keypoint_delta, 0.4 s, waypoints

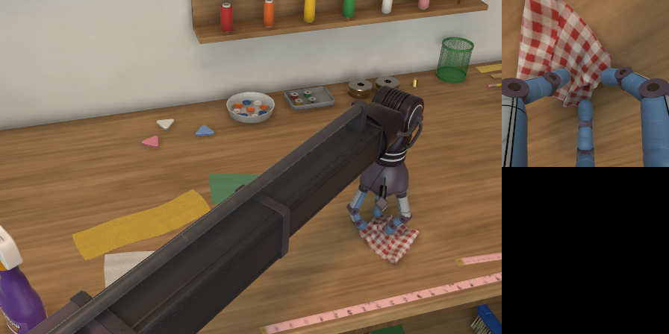R 241 762 836, 0 100 0, -72 0 70, 40, tips 0 -28 147, 24 14 147, -24 14 147. Camera 1580, 0 60 80, 100 0 0

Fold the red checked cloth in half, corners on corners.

R500505500497500503503500496t500501500i499500500m501499500
